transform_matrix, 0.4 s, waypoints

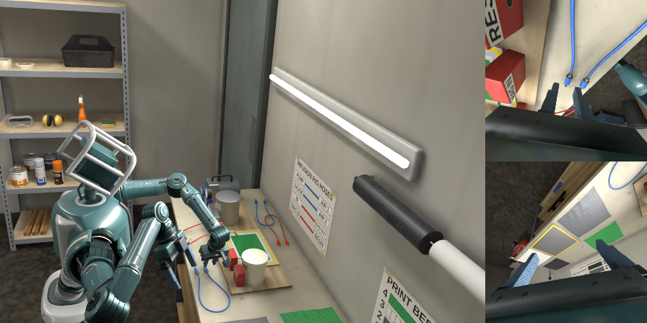R 306 -344 326, 39 -27 -88, 56 83 -1, 110. L 474 39 64, -6 43 -90, -99 -14 0, 28. Base. Camera 133 -1362 1137, 28 88 -39, 96 -28 7
right matrix: -0.731 0.560 0.391 0.306 0.491 0.829 -0.269 -0.344 -0.474 -0.005 -0.880 0.326; gripper: 0.110
left matrix: 0.121 -0.991 -0.062 0.474 -0.894 -0.136 0.428 0.039 -0.432 0.004 -0.902 0.064; gripper: 0.028
base: 0.000 0.000 0.000

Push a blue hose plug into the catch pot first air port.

right matrix: -0.732 0.560 0.389 0.306 0.490 0.829 -0.270 -0.344 -0.473 -0.008 -0.881 0.326
left matrix: 0.123 -0.991 -0.059 0.474 -0.895 -0.136 0.424 0.038 -0.428 0.000 -0.904 0.060
